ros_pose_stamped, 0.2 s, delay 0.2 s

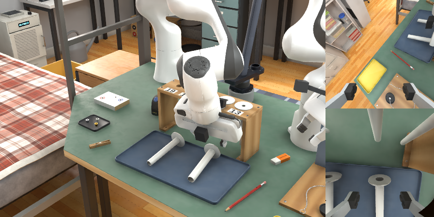R 395 216 784, -29 -9 -95, -30 95 0, 70. L 401 530 946, 63 -31 -71, -64 -73 -23, 80. Camera 1183 962 1467, -56 -68 -47, -76 65 -3
right_pose: {position: {x: 0.3952, y: 0.2157, z: 0.7837}, orientation: {x: 0.151, y: -0.976, z: 0.022, w: 0.154}}
right_gripper: {position: 0.0698}
left_pose: {position: {x: 0.4009, y: 0.5302, z: 0.9464}, orientation: {x: 0.851, y: -0.363, z: 0.378, w: 0.024}}
left_gripper: {position: 0.0800}

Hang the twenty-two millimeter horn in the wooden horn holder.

right_pose: {position: {x: 0.3821, y: 0.2114, z: 0.7427}, orientation: {x: 0.151, y: -0.976, z: 0.024, w: 0.153}}
left_pose: {position: {x: 0.4009, y: 0.5301, z: 0.9464}, orientation: {x: 0.851, y: -0.363, z: 0.378, w: 0.024}}
